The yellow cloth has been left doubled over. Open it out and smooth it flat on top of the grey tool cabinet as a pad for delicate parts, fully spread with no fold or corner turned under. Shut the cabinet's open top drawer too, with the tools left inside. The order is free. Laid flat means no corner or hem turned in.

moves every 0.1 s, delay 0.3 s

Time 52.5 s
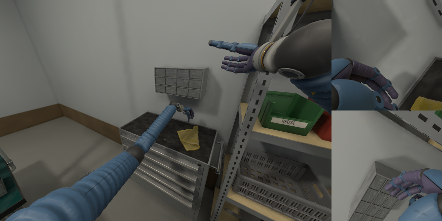C525 R549495360440485578571535561116t515473639i523611642m506611642r489611637e662562293 L553627475532594506422530446030t515481644i523436642m506436642r489435637e453621363 E517524

L467510494496516505500
L474508495496513505500
L482504496497509503500
L491500497499505502500
L496499498
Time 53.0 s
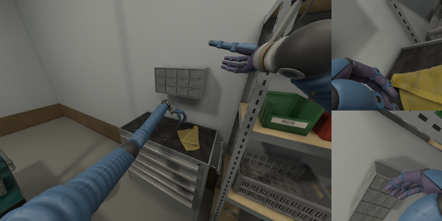C525 R549495360440485578571535561116t515473639i523611642m506611642r489611637e662562293 L535634471522597490406518471030t515481644i523436642m506436642r489435637e448615366 E517524

hold
hold
hold
hold
R494503498t500503501i500497500m500497500r500497500
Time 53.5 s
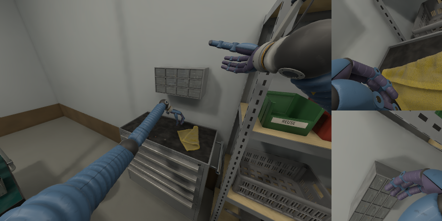C525 R549495359440485578571535561116t515473639i523611642m506611642r489611637e662562294 L531635470519597487404515477030t515481644i523436642m506436642r489435637e448613367 E517524

R489509497t500506502i500493500m500493500r500493500
R482516496t500509502i500491500m500490500r500490500
R477522496t500510501i500490500m500490500r500490500
R475525495t500508503i500490500m500490500r500490500
R475524495t500508501i500490500m500490500r500490500
R481518496t500511500i500490500m500489500r500490500
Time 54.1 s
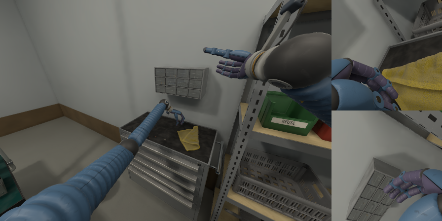C525 R543502359440485578571535561102t515483641i523600642m506600642r490601637e659564298 L531635470519597487404515477030t515481644i523436642m506436642r489435637e448613367 E517524

R487511497t500512499i500490500m500489500r500490500
R494504497t500504499i500489500m500490500r500489500
Rt500503500i500489500m500490500r500489500
R500498498t500504498i500489500m500490500r500489500
Rt500507499i500490500m500489500r500490500
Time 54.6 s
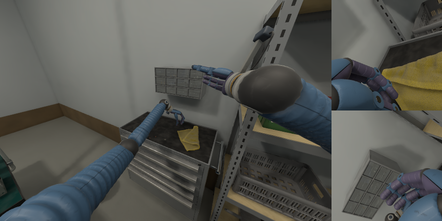C525 R534511357440485578571535561072t515496645i523583642m506583642r490584637e654568303 L531635470519597487404515477030t515481644i523436642m506436642r489435637e448613367 E517524

Rt500506501i500490500m500489500r500490500
Rt500508501i500495500m500495500r500495500
R499497498t500510501i500495500m500495500r500495500
Rt500511501
Rt500511501
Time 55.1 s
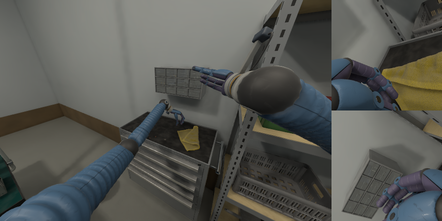C525 R534511357440485578571535561048t515504644i523567642m506567642r490567637e654568303 L531635470519597487404515477030t515481644i523436642m506436642r489435637e448613367 E517524

Rt500503500i500497499m500498499
Rt500509501i499494498m500497499
Rt500501500i500501500m500501500
Rt500502500i500501500m500501500
R497499499499499501500i501503501
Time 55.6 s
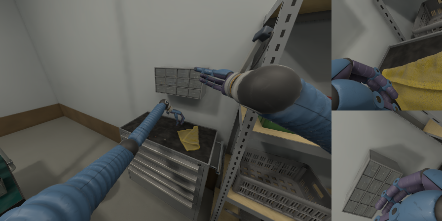C525 R534511357440485578571535561029t515517645i523561641m506562641r490565637e653568303 L531635470519597487404515477030t515481644i523436642m506436642r489435637e448613367 E517524

R494501500498497502500e500504499
R491504501497495502500m500501501e503504497
R487507501496494503500e503504498
R483509501494492504500e500505500
R480511501493490506500e501507499
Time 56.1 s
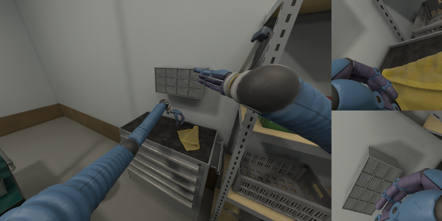C525 R532512358437485576567539563029t515519645i523563642m506564642r490565637e653568303 L531635470519597487404515477030t515481644i523436642m506436642r489435637e448613367 E517524

R477513501491488508500e502507498
R475515500489487509500e501508499
R472516499487485510500e500506499
R470518497485484512500e500508499
R469517495483484515500e500507499
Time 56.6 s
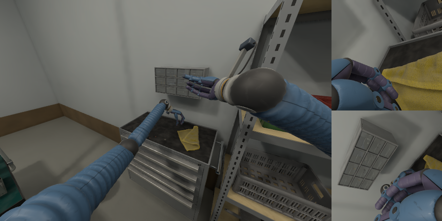C525 R520519358425487565549556567030t515519645i523563642m506564642r490565637e653569304 L531635470519597487404515477030t515481644i523436642m506436642r489435637e448613367 E517524

R469516492481484517500e500508499
R469514490479483519500e501508498
R469512489476484521500e501507499
R471509488473484523500e500507499
R473505488471485525500e498509500
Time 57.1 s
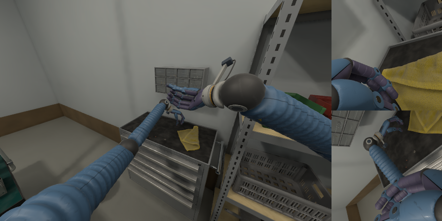C525 R503528355413481546509585552030t515519645i523563642m506564642r490565637e652571305 L531635470519597487404515477030t515481644i523436642m506436642r489435637e448613367 E517524

R477501491469486526500e500509499
R480496493467488527500e499508500
R485492498464490529500e498508500
R489490504462491530500e499511500
R494488511461493531500e499512500
